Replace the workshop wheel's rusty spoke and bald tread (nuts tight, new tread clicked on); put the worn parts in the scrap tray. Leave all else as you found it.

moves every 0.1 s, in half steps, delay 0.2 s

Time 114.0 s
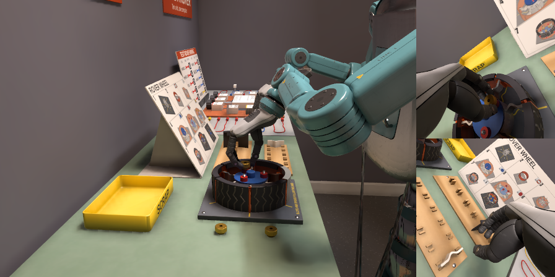C516 R552570562500600500402500478024t515527624i524566625m506566625e644539574 L522578465501600501598499521016t515469624i525438625m507438625e552535397

L499498503498504501500t501495498i499503499m500502499
L500498500500506500500t500501500i500499500m500499500
L500498500500514500500t500501500i500499500
L500500500500550500500t500501500i500498500m500498500
L500500500500588500500t501501500i500498500m500497500e485464421
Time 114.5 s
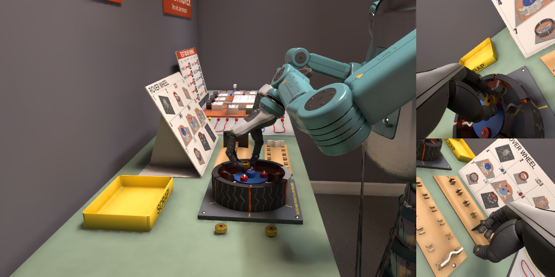C516 R552570562500600500402500478024t515527624i524566625m506566625e644539574 L522577465500600501598500517019t515472624i524437626m506437625e552535396

L499500498499608498500t500503500i500496500m500496500
L501500497499614498500t500503500
L502500499499612498500e491444433
L502500499500610500500t500501500i500498500
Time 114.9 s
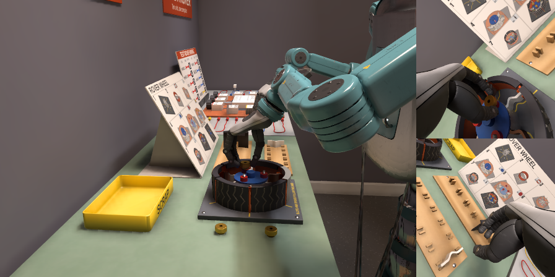C516 R552570562500600500402500478024t515527624i524566625m506566625e644539574 L522577465500600500594500466024t515473624i524435625m506434625e550529383

L500500500502598499500e477430480
L497500499501586497500t500499500m500499500
L495500497501578497500
L498500501501578497500
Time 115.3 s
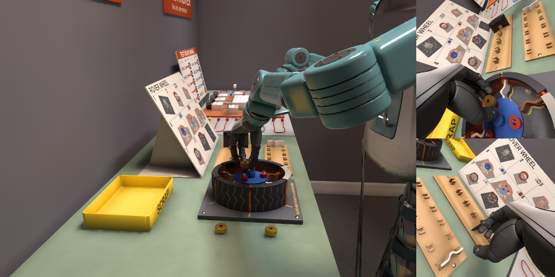C516 R552570562500600500402500478024t515527624i524566625m506566625e644539574 L523578465500600499543499410028t515475624i524432625m506432625e546516374

L498500501502578499500
L500500500500582500500
L501500502500594500500
L501500502500608500500
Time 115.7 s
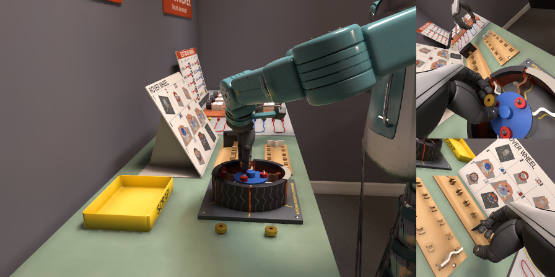C516 R552570562500600500402500478024t515527624i524566625m506566625e644539574 L522577465500600499488499401028t515475624i524432625m506432625e543512378

L501500502500614500500
L501500502500614500500
L501500502498614501500e504480637
L500500500498614501500
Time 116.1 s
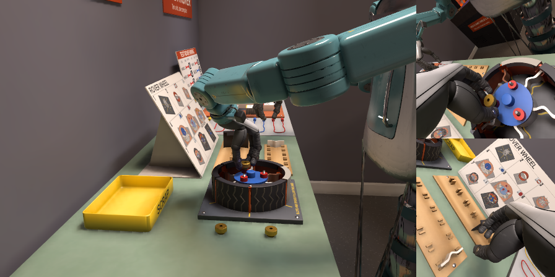C516 R552570562500600500402500478024t515527624i524566625m506566625e644539574 L522578465500600500418500443028t515475624i524432625m506432625e541514403

L498498501496614501500
L500498500497614503500
L500498500497614503500
L497500499497604503500
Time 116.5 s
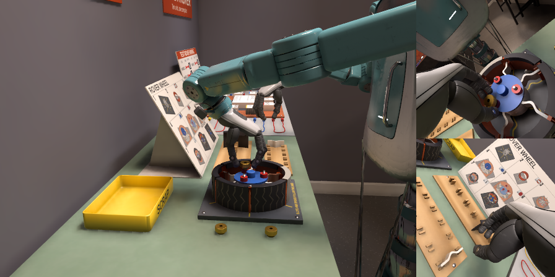C516 R552570562500600500402500478024t515527624i524566625m506566625e644539574 L522578466501600501401501511028t515475624i524432625m506432625e544511424

L497500499497564503500
L497500499499524503500
hold
hold
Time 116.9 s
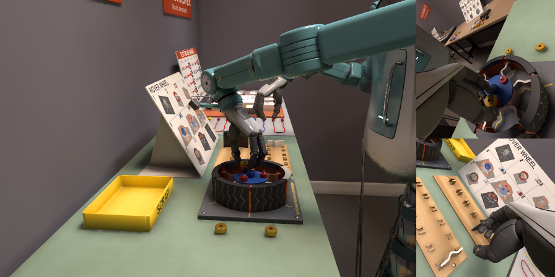C516 R552570562500600500402500478024t515527624i524566625m506566625e644539574 L522577466500600500430500572028t515475624i524432625m506432625e548510433

Lt500499500i499501500
L500500500500498500500t500495500i499505500m500504500
L500500500500496500500
L500500500500496500500t500495500i500505500m500504500
L500500500500488500500t500501500i500505500m500504500
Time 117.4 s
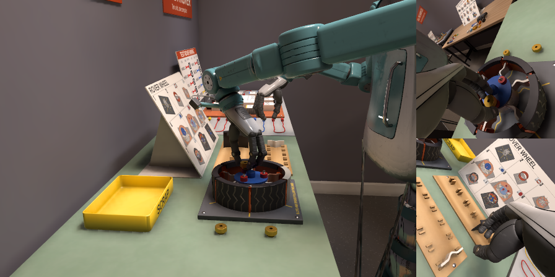C516 R552570562500600500402500478024t515527624i524566625m506566625e644539574 L522577465500600500430500572026t515473624i524433626m506432625e548510433

L500500500500452500500t500501500i500501500m500504500
L500500500500412500500t500496499i500503499m500501500
L500502500500392500500t501486497i499506498m500504498e475508441
L498502501500388500500t502480494i498510497m500508496
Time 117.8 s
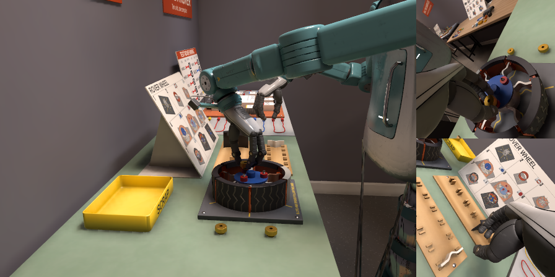C516 R552570562500600500402500478024t515527624i524566625m506566625e644539574 L522577465499600500420500560021t515472625i524437626m506436626e548510433

L498500501500386500500t502479493i498511496m499509496
L500500500502386499500t502479493i498512496m499510496e477520364
L500500500502386499500t502480493
L500500500502386499500
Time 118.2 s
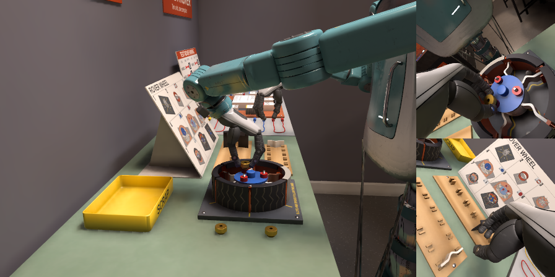C516 R552570562500600500402500478024t515527624i524566625m506566625e644539574 L522577465499600499401499484017t515469624i524437626m506437625e542513416

L500500500502386499500e511508379
L500500500502388499500
L500500500502398499500
L500500500502410499500
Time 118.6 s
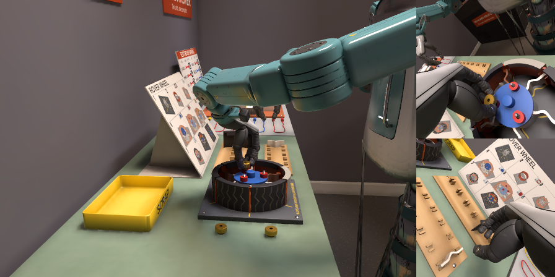C516 R552570562500600500402500478024t515527624i524566625m506566625e644539574 L522577465500600499445499417016t515469624i524437625m506437625e542516389

L500500500502416499500
L500500500502418499500e512510473
L501500502500418500500
L501500502500412500500
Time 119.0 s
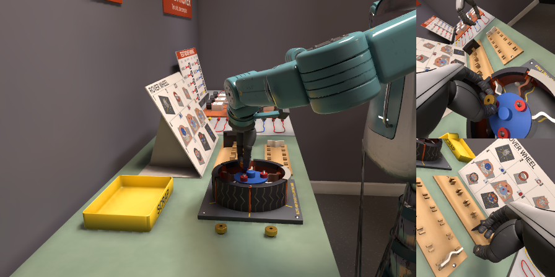C516 R552570562500600500402500478024t515527624i524566625m506566625e644539574 L522577465500600499510499400016t515469624i524438625m506437625e545514375

L500500500500398500500
L498500501501388502500
L498500501501384502500
L498498501501384502500e509550587
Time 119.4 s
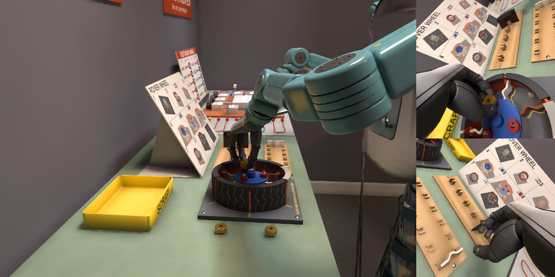C516 R552570562500600500402500478024t515527624i524566625m506566625e644539574 L523577465501600500568499426016t514469624i524438625m506437625e548522375

L498498501498386501500
L498498501498410501500
L500498500498454501500
L500498500498486501500
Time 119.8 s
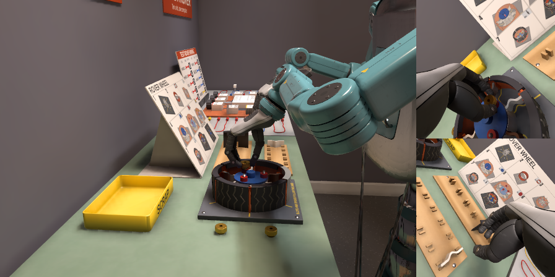C516 R552570562500600500402500478024t515527624i524566625m506566625e644539574 L522577466500600501600500500016t514469624i524438625m506438625e551533391

hold
hold
L499500498497502499500t502484495i498508497m500506497
L499500498500504500500t501495499i499503499m500502499
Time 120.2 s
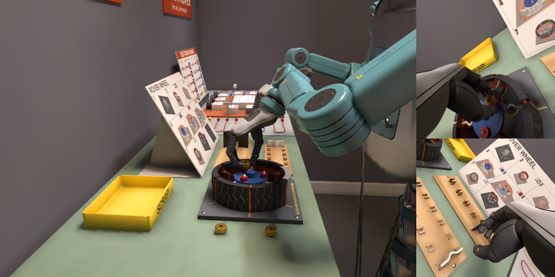C516 R552570562500600500402500478024t515527624i524566625m506566625e644539574 L523577466500600501598500520016t514469624i524438625m506437625e552535397

L499498498500504500500t500501500i500499500m500499500
L500498500500512500500t500501500i500499500m500499500
L498500501500548500500t500501500i500498500m500498500e488478456
L499502498500588500500t500502500i500498500m500497500
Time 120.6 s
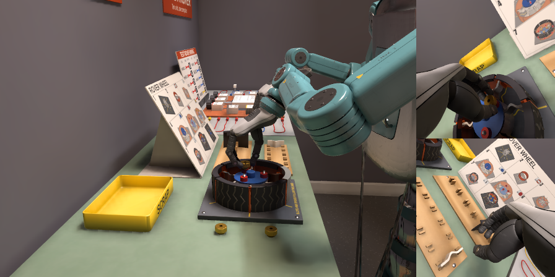C516 R552570562500600500402500478024t515527624i524566625m506566625e644539574 L522577465500600501598500518019t515471625i524437625m506437625e552535397

L499500498499610498500t500503500i500496500m500496500
L501500497499614498500t499503499m500498500e491448415
L502500499500612500500
L502500499502610499500t500501500i500499500e483434455
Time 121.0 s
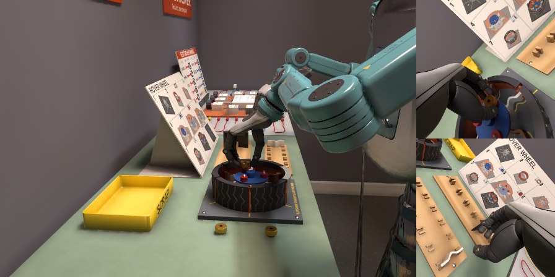C516 R552570562500600500402500478024t515527624i524566625m506566625e644539574 L522577465501600499590499456026t515474625i524434625m506433625e549526379

L500500500501598497500t501500500i500499500m501499500
L496498499501586497500
L496498499501580497500
L498498501502578499500
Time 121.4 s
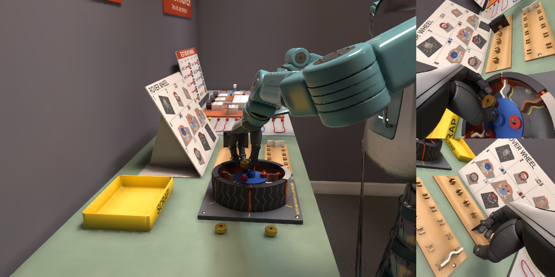C516 R552570562500600500402500478024t515527624i524566625m506566625e644539574 L523578465500600499543499410028t514475624i524432625m506433625e546516374

L498498501502578499500
L499500503502582499500
L501500502499594498500
L501500502500606500500e484502595
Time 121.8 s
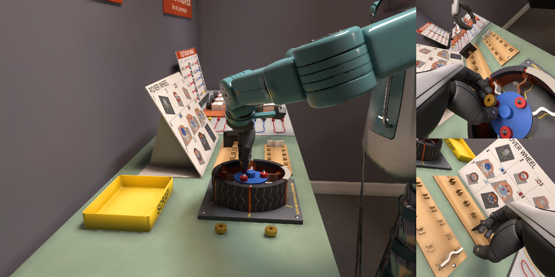C516 R552570562500600500402500478024t515527624i524566625m506566625e644539574 L522577465500600499480499402028t515475624i524432625m507432625e543514381

L501500502500612500500
L501500502500614500500
L501498502498614501500
L500500500498614501500
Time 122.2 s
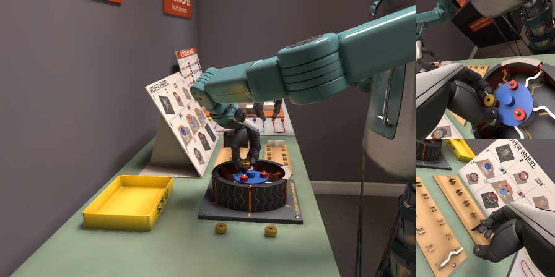C516 R552570562500600500402500478024t515527624i524566625m506566625e644539574 L522577465500600500424500434028t515475624i524432625m507432625e541514396

L500500500498614501500
L500500500497614503500
L500498500497614505500e526480576
L499500498497604503500
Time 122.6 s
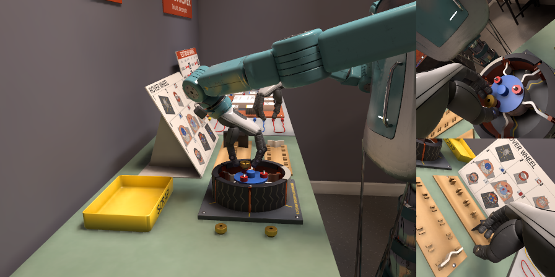C516 R552570562500600500402500478024t515527624i524566625m506566625e644539574 L522577466501600501402501521028t515475624i524432625m507432625e546511429

L497500499496566501500
L498500501498524501500
hold
hold
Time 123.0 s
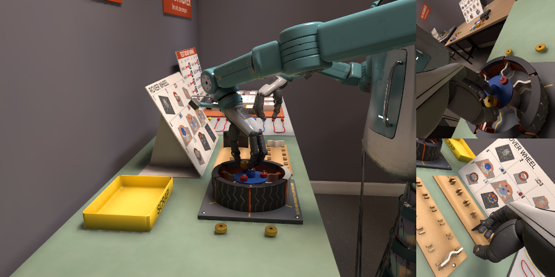C516 R552570562500600500402500478024t515527624i524566625m506566625e644539574 L522577466500600500430500571028t515475624i524432625m507432625e548509434

Li500501500
L500500500500498500500t500495500i500505500m500504500
L500500500500496500500t500491500
L500502500500496500500t500496500i500505500m500504500
L500502500501488502500t500501500i500501500m500505500
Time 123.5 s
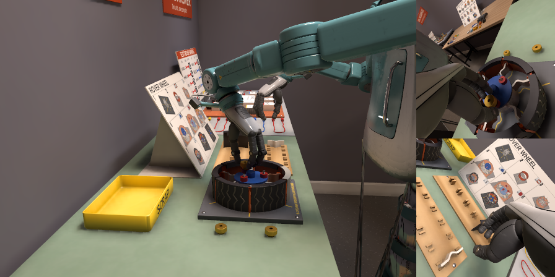C516 R552570562500600500402500478024t515527624i524566625m506566625e644539574 L522577466500600500431500572026t515474624i524433625m507432625e548509434

L500500500501452502500t501497499i499503499m500501499
L499500498500412500500t501488497i499506498m499504498
L499502498500390500500t502481494i498509497m499507497
L499502498500386500500t502483495
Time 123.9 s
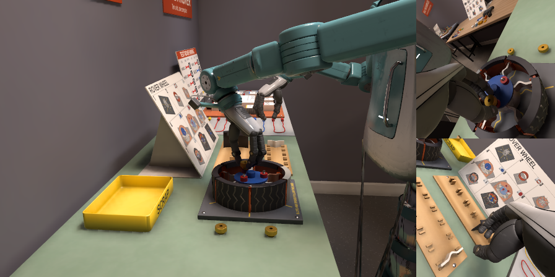C516 R552570562500600500402500478024t515527624i524566625m506566625e644539574 L522577466499600500415499553020t515471624i524436625m507436625e547510432

L500500500502388499500t503482494i498509497m500507497e467518378
L500500500502388499500t503482494i499510497m500507497
L500500500502386499500
L500500500502386499500e504514368
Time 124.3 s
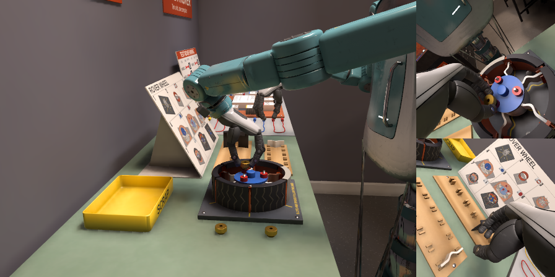C516 R552570562500600500402500478024t515527624i524566625m506566625e644539574 L522577465499600499401499484017t514468624i524437625m506437624e542513415

L502500499502386499500
L500500500502388499500
L500500500502398499500
L500500500502410499500
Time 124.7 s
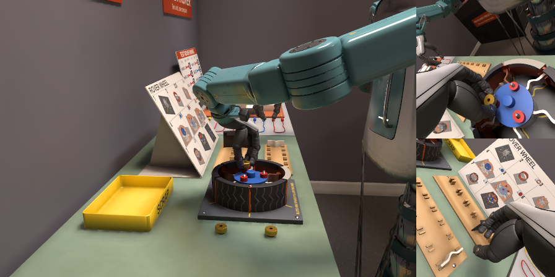C516 R552570562500600500402500478024t515527624i524566625m506566625e644539574 L522577465500600498445499417016t514468624i525437625m506437624e542516389

L502500499502416499500
L503500501502418499500
L501500502500418500500
L501500502500412500500
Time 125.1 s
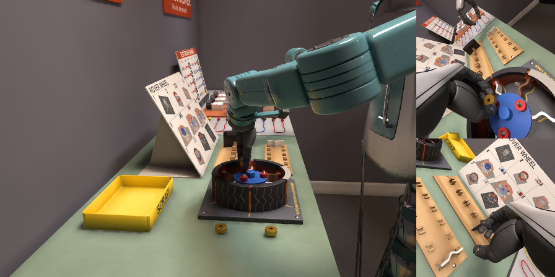C516 R552570562500600500402500478024t515527624i524566625m506566625e644539574 L522577465500600499510499401016t514468624i525437625m506437624e545514375

L501500502500398500500
L498500501500388500500
L498500501501386502500
L498500501501386502500
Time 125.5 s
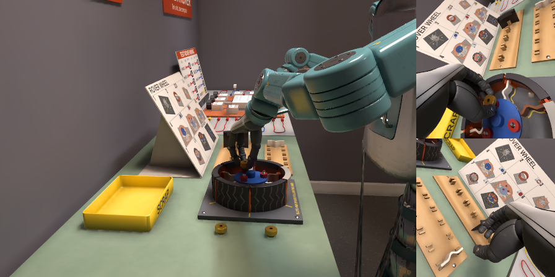C516 R552570562500600500402500478024t515527624i524566625m506566625e644539574 L523577465501600500568499427016t514468624i525438625m506437624e548521375

L498500501498384501500t505481494e512546603
L498500501498408501500
L498500501496452501500
hold
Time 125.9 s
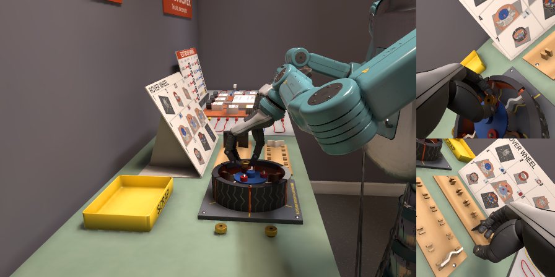C516 R552570562500600500402500478024t515527624i524566625m506566625e644539574 L523577466501600501600499508016t514469624i524438625m506437624e551534395

hold
hold
L498500501500502500500t503485496i498507498m500505498
L498500501499504498500t501495499i499502500m500502500
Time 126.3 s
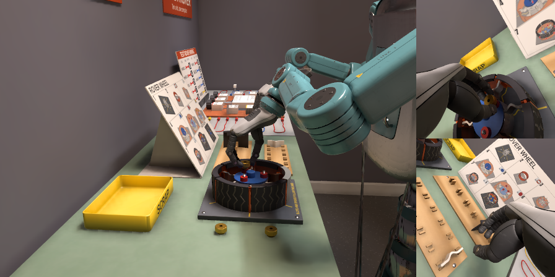C516 R552570562500600500402500478024t515527624i524566625m506566625e644539574 L523577466500600501598500520016t514469624i524438625m506437624e552535397

L497500499497504499500t500501500i500499500m500499500
L497500499497512499500t500501500m500499500
L500500500498550501500t500501500i500498500m500498500
L499502498500588500500t501501500i500497500m500497500e486464418
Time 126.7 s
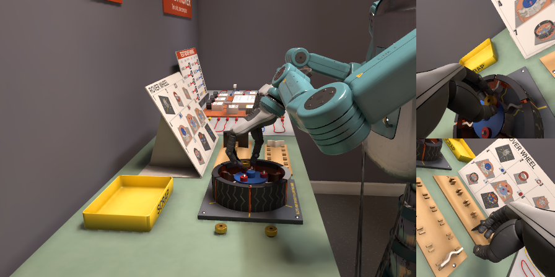C516 R552570562500600500402500478024t515527624i524566625m506566625e644539574 L522577466500600501598500518019t514471624i524437625m506437625e551535397

L501502497499608498500t501502500m500497500
L501502497499614498500t500501499m500499500
L502500499499614498500t500501499i500498500
L499500498499610498500t500501500m500499500e483434455
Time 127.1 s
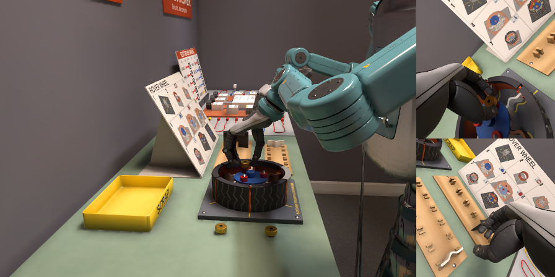C516 R552570562500600500402500478024t515527624i524566625m506566625e644539574 L522577466500600500590500457025t515473624i524434625m506433625e549526379

L497500499501598497500e475426481
L497498499502586499500i500499500
L497498499502578499500
L497500499499578498500
